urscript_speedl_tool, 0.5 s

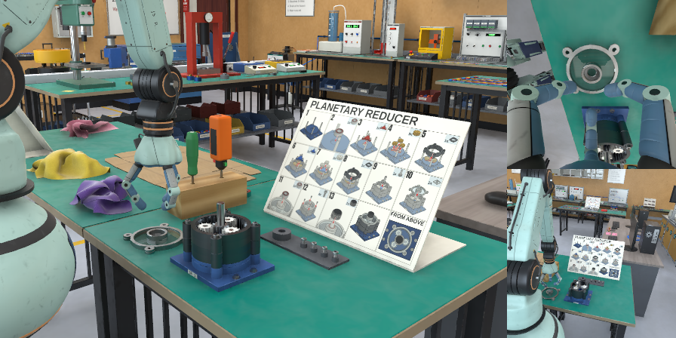R -194 374 1037, -2 100 -6, 99 3 12, 44, tips 0 -33 140, 25 14 134, -25 14 134. Base. Camera 452, 0 27 96, 100 0 0

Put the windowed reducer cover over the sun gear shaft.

speedl(in_tool([0.013, -0.009, 0.061, 0.00, 0.00, -0.01]), a=5)
rq_move(162)
set_thumb([0.000, 0.000, -0.008])
set_index([0.009, 0.006, 0.002])
set_middle([-0.010, 0.006, 0.003])
set_base([0.000, 0.000, 0.000])
